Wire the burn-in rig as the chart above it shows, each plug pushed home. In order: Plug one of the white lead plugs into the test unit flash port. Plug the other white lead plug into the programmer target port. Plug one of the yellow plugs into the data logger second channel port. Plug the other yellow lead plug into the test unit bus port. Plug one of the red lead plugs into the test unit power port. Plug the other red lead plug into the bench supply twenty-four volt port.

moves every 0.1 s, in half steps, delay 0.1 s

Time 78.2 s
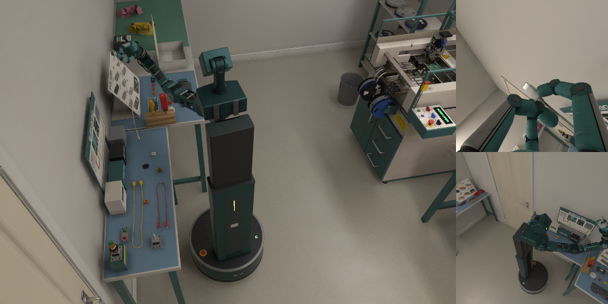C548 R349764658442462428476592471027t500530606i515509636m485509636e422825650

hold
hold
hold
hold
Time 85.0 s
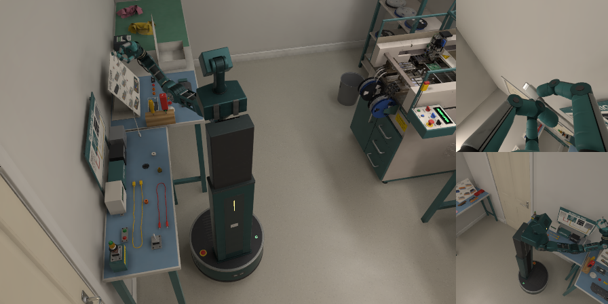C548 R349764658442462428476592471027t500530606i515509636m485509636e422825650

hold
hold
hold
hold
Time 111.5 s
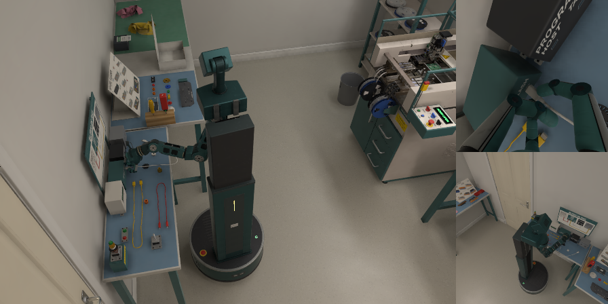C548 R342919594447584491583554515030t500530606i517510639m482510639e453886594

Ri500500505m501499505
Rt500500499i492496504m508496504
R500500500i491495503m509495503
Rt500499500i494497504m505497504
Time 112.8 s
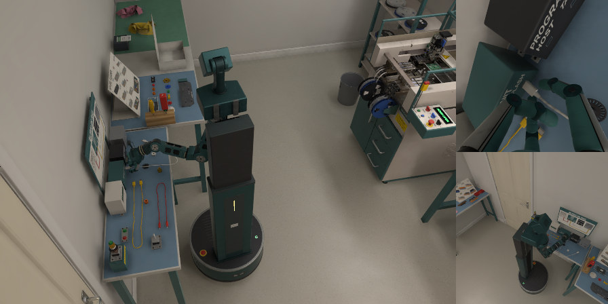C548 R346918595447584491583554515033t500530606i519511652m481511652e457887594

hold
hold
hold
Ri484491496m516491496
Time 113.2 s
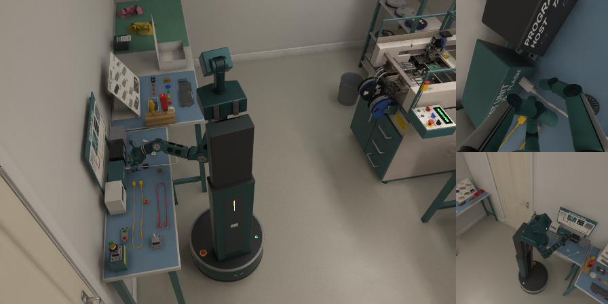C548 R347918595447584491583554515033t500530607i519511652m481511652e458887594

Ri478487487m522487487
Ri478487486m522487486
Ri479488484m521488484
Ri480488484m520488484
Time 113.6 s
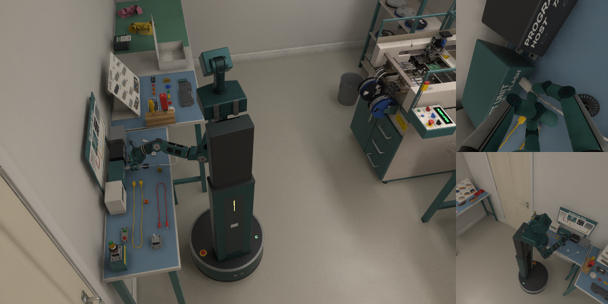C548 R347918595447584491583554515017t500530606i509505648m491505648e457887594

Ri480488484m520488484
hold
hold
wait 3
R500496500
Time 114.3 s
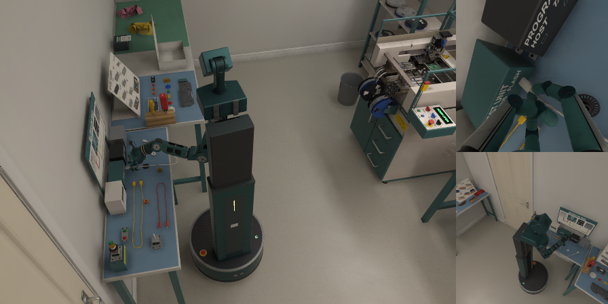C548 R347918595447584491583554515016t500530606i508505648m492505648e457887594

hold
hold
hold
R498498501
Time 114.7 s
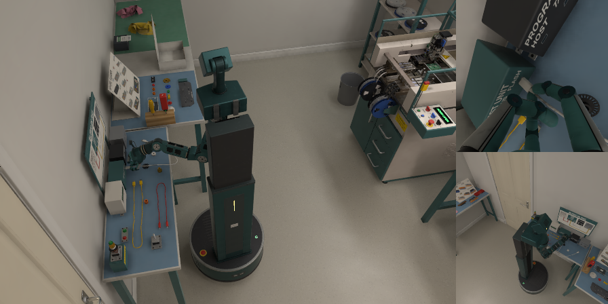C548 R347918595447584491583554515016t500530607i508505648m492505648e457887594

R496498501
hold
R496498501
hold
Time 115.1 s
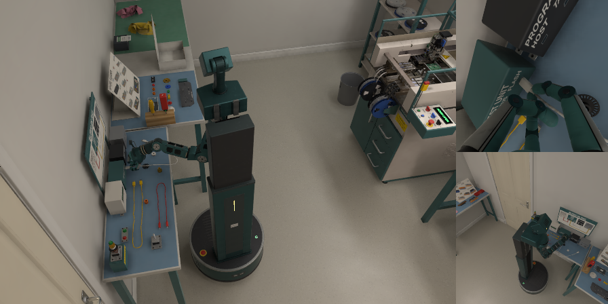C548 R347918595447584491583554515016t500530606i508505648m492505648e457887594

hold
R490502499
R484502498
R479500497
R476500497
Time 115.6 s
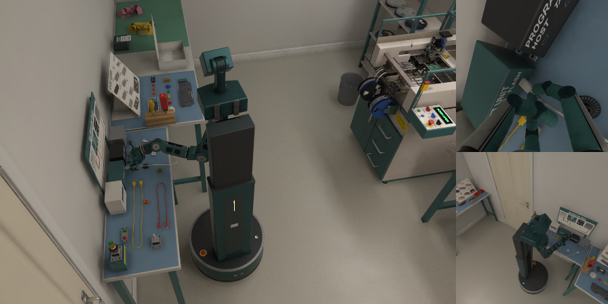C548 R346918595447584491583553515016t500530606i508505648m492505647e456886594

hold
R479496497
hold
hold
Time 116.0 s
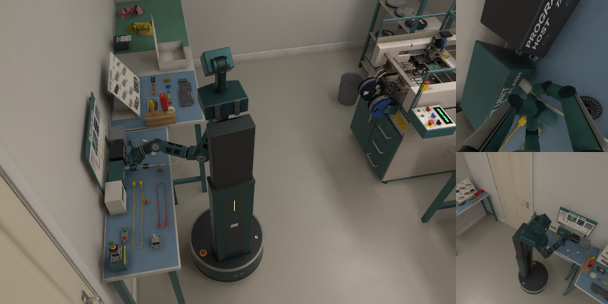C548 R346919595448585491583553515016t500530606i508505647m491505647e455886594

hold
R487498499
R496500501
hold
hold
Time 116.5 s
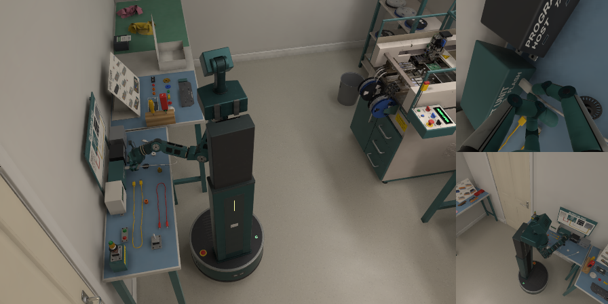C548 R346919595447584491583554515016t500530606i508505647m492505647e456887594

hold
R494500499i497498497m504498496
Ri511506498m489506498
Rt500500499
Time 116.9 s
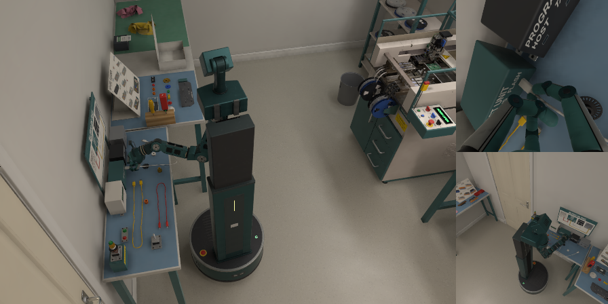C548 R346918595447584491583554514019t500530607i510506647m490506646e456887594

Ri511506498m489506498
Ri510506503m490506503
Rt500500501i504502506m497502506
Ri498499505m502499505
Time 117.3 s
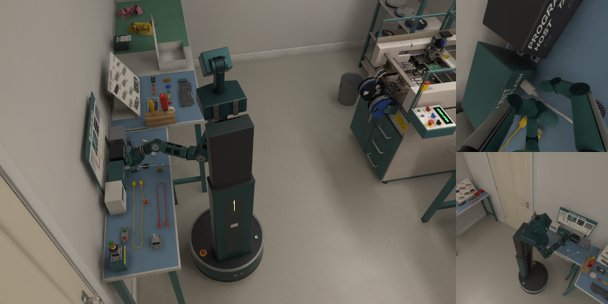C548 R345918595446584491583554515038t500530606i522513648m477513648e456887594

Ri497498504m504498504
Ri497498502m503498502
hold
hold
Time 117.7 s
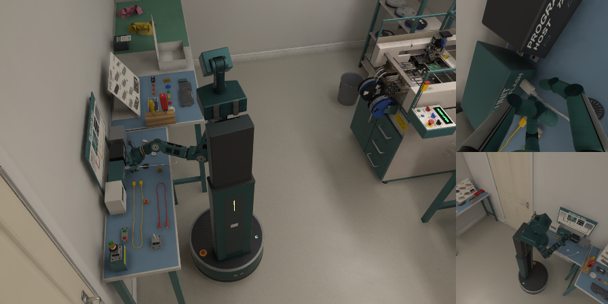C548 R345919595447584491583554515033t500530607i519511652m481511652e456887594

hold
hold
hold
R500502500
hold
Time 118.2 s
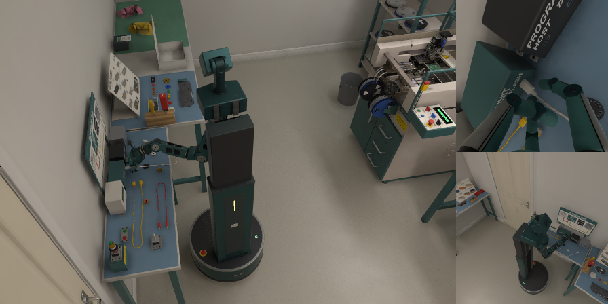C548 R346919595447584491583554515032t500530607i519511652m481511652e456887594

hold
hold
R512476504t500477519i502501485m498501485
R522454514500502500500t500449531
R526458550500512500500i502501487m498501487
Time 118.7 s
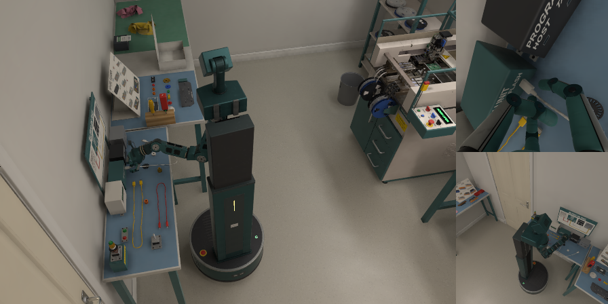C548 R347916596447584491583554515024t500519617i518510645m482510645e458887594

R523478588500522500500t500468513
R520496617499530503500t500487503
R515506627499532503500
R515514631500532500500
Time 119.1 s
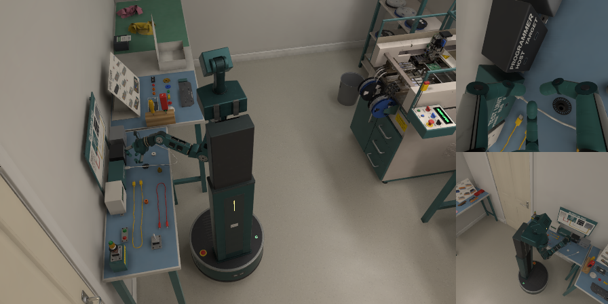C548 R351912615445583500583555500029t500478637i520512637m480512637e460887598

R513512631502532499500t500500499
R513512628502532499500t500500499
R513510624500530500500
R512514605500524500500
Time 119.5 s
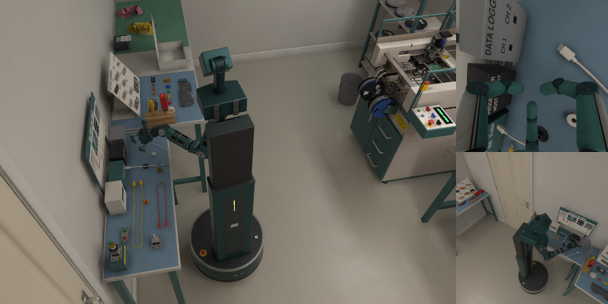C548 R354914642446584512582555482030t500477637i520512637m480512637e457886603

R510520580502518499500
R507532546502512499500
R502536518
R501526502
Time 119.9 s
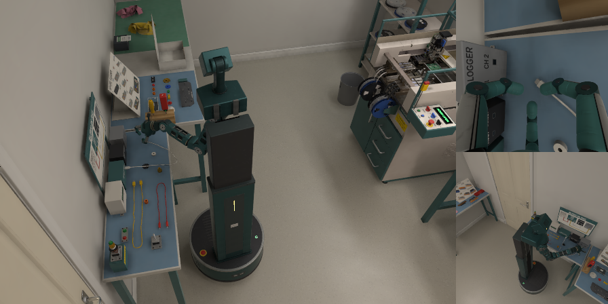C548 R356920657448584518579555472030t500476637i520512637m480512637e455885607

hold
R500502500
hold
hold
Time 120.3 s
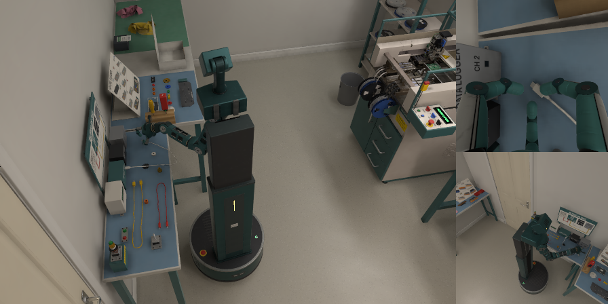C548 R356922657448584518579555472030t500476637i520512637m480512637e455885607

hold
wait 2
R502514499
R502528499
R502532499
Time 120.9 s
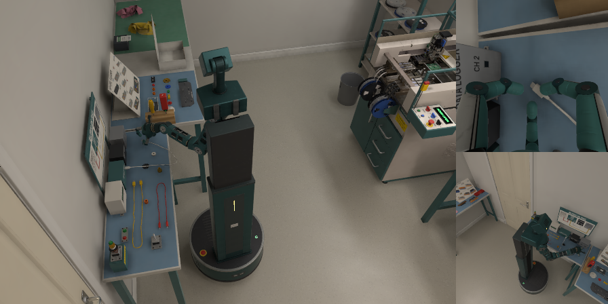C548 R356924657448584518579555472030t500476637i520512637m480512637e456885606

R500522500
hold
hold
hold
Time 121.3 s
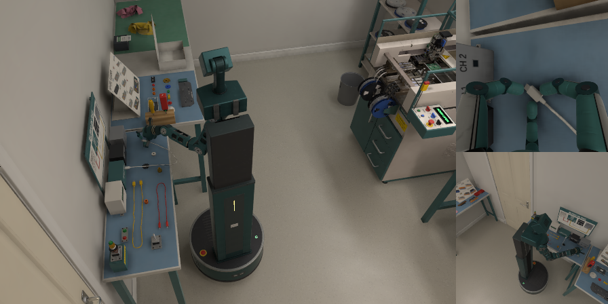C548 R356927657448584518579555472030t500476637i520512637m480512636e455885607

hold
Rt500503500i498499500m502499500
Rt500505500i496497500m504498500
Rt500505500
R500502500t500504500i496497500m504498500
Rt500504500i496497500m504498500
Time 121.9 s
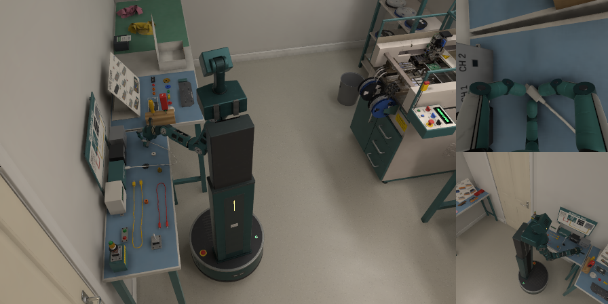C548 R356927657448584518579555472022t500481637i517510637m483510636e455885607

Rt500504500i496497500m504498500
Rt500504500i500500499m501500500
Rt500504499i500500499m500500499
Rt500505500m500500499
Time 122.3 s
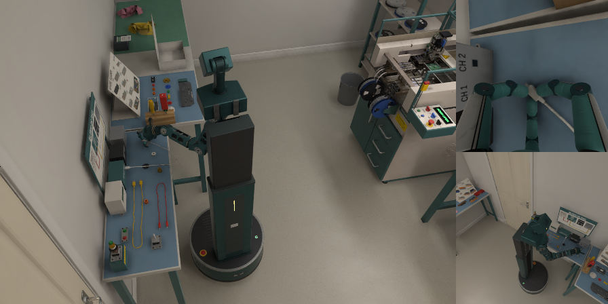C548 R356927657448584518579555472016t500486637i515509637m485509637e456885606

Rt500505500
Rt500504500
Rt500505500
Rt500505500
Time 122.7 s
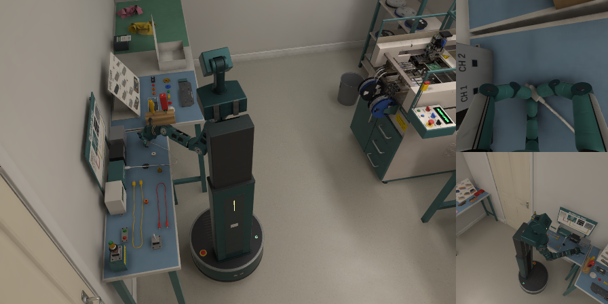C548 R356928657448584518579555472013t500491637i515509637m485509636e455885607

Rt500504496i492496495m508496495
Rt500508491i485491488m515491488
Rt500506493i487492490m513492490
Rt500504497i486492490m514492490
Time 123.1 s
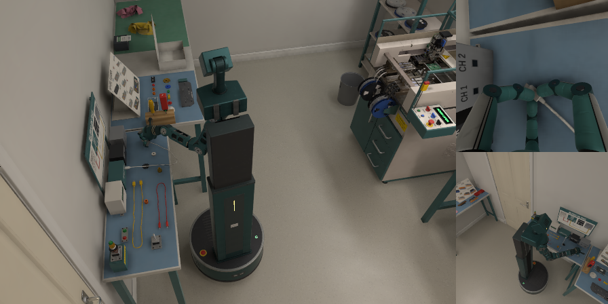C548 R356928657448584518579555472008t500499631i515509636m485509636e455885607

Ri486492489
Ri485491489m515491489
Ri484491488m515491488
Rt500501499m516491487
Ri483490487m517490487
Rt500502499i483490486m517490486
Ri482490486m518490486
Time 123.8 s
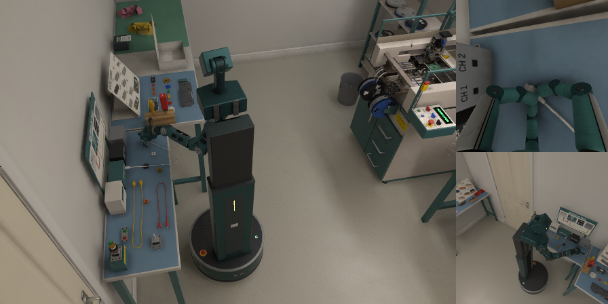C548 R356928657448584518579555472009t500503628i515509636m485509636e455885607

Rt500501499i482489485m518489485
Rt500501499i481489484m519489484
Rt500501499
Rt500501499i480488483m520488483
Rt500501499i479488482
Rt500501499m521488482
Rt500502499i478487481m522487481
Ri478487480m522487480
Ri477487479m523487480
Rt500501499m523487479
Rt500501499i476486478m524486478
Ri476486477
Rt500501499m525486477
Rt500501499i475486476m525486476
Rt500501499i474485475m525485475
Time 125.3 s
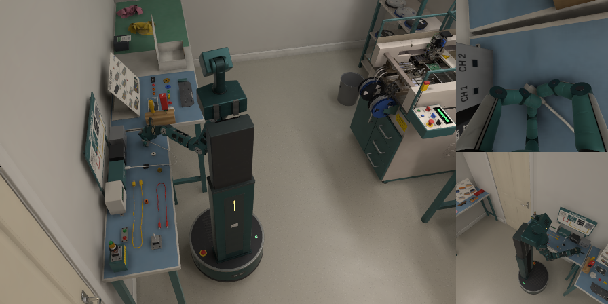C548 R356927657448584518579555472012t500508624i515509636m485509636e455885607

Rt500501499i474485474m526485475
Rt500501499m526485474
Rt500501499i473485473m527485473
Rt500501499i473484472
Rm528484472
Rt500501499i472484470m528484471
Rt500501499m528484470
Rt500502499i471483469m529483469
Rt500501500
hold
Rt500512492
Rt500518485
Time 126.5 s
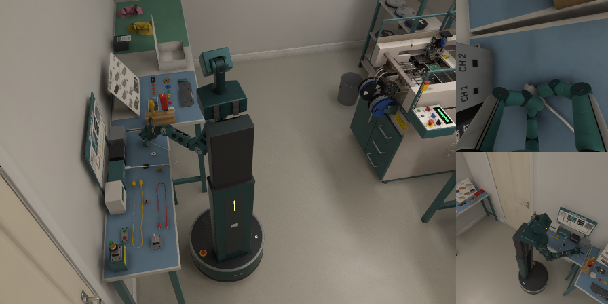C548 R356927657448584518579555472015t500512622i515509636m485509636e455885607

Rt500518485
Rt500510490
hold
hold
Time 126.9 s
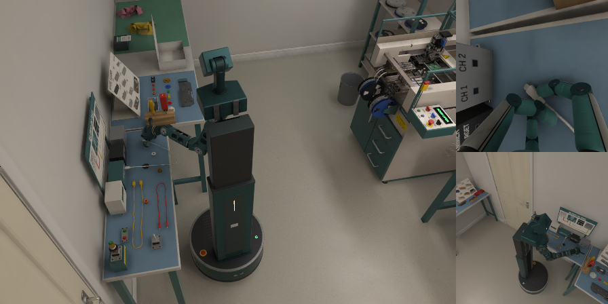C548 R356927657448584518579555472027t500530607i515509636m485509636e455885607

hold
hold
hold
hold
R501476497500498500500
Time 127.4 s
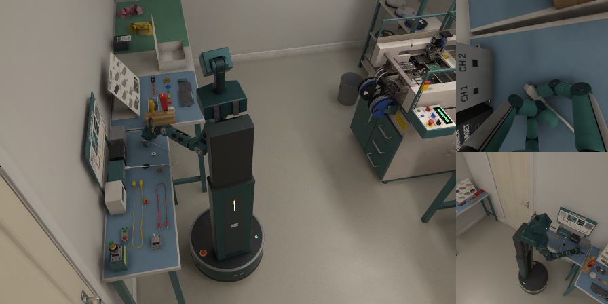C548 R356927657448584518579555472027t500530606i515509636m485509636e455885607

R502450492498498501500
R506434479493498507500
R510438465489498512500
R511442455490496514500
